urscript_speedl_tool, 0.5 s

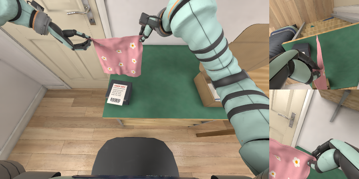R 27 210 358, -42 89 20, 2 -21 98, 0, tips 14 37 103, 18 48 104, 4 40 104. L -189 211 361, 89 16 42, 1 -94 34, 0, tips 12 -36 103, 18 -45 104, 3 -44 104. Base. Camera 482, 0 86 50, 100 0 0

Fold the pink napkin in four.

speedl(in_tool([0.001, 0.001, 0.000, 0.00, 0.00, 0.00]), a=5) # right
rq_move(255) # right
set_thumb([0.000, 0.000, 0.000]) # right
set_index([0.000, 0.000, 0.000]) # right
set_middle([0.000, 0.000, 0.000]) # right
speedl(in_tool([0.000, -0.001, 0.000, -0.01, 0.01, -0.01]), a=5) # left
rq_move(255) # left
set_thumb([0.000, 0.000, 0.000]) # left
set_index([0.000, 0.000, 0.000]) # left
set_middle([0.000, 0.000, 0.000]) # left
set_base([0.000, 0.000, 0.000])
